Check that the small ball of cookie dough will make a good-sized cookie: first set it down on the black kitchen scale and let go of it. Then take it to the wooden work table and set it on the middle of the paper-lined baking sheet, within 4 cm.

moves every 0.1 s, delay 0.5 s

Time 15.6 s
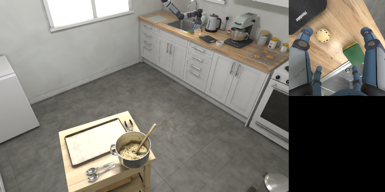C539 R689765945500600500437500577150t500414647i586500647m500586647r414500647e625715930

hold
R501500499500503500500t500504500i496500500m500496500r504500500
R502500498500508500500t500507500i493500500m500493500r507500500
R503500498500511500500t500510500i491500500m500491500r509500500
R503500497500511500500t500510500i490500500m500490500r510500500
R504500497500511500500t500508500i490500500m500490500r510500500
R505500496500512500500t500506500i489500500m500489500r511500500
R505500496500512500500t500505500i489500500m500489500r511500500
R505501496500511500500t500506500i489500500m500489500r511500500
R505501496500511500500t500507500i489500500m500489500r511500500
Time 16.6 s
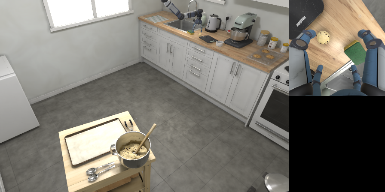C539 R690765945500600500446500584138t500423647i577500647m500577647r423500647e626715930

R506500495500511500500t500507500i489500500m500489500r511500500
R506500495500511500500t500508500i489500500m500489500r511500500
R506500495500511500500t500508500i489500500m500489500r511500500
R506501495500512500500t500509500i495500500m500495500r505500500
R506500495500512500500t500508500i495500500m500495500r505500500
